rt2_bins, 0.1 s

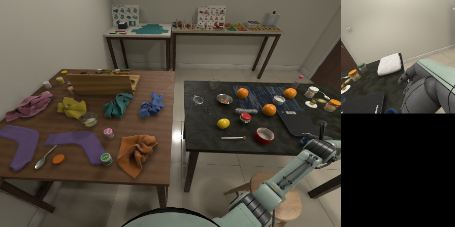R 541 -718 78, 76 -31 -58, -38 -93 0, 68, tips 19 -1 150, 24 116 151, 6 57 114, -13 48 79. Base. Head 0 44. Camera 112 0 666, 72 0 -70, 0 -100 0

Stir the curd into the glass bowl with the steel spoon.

0 128 128 128 128 128 128 74 128 128 128 129 128 128 128 128 125 128 128 128 128 128 128 128 128
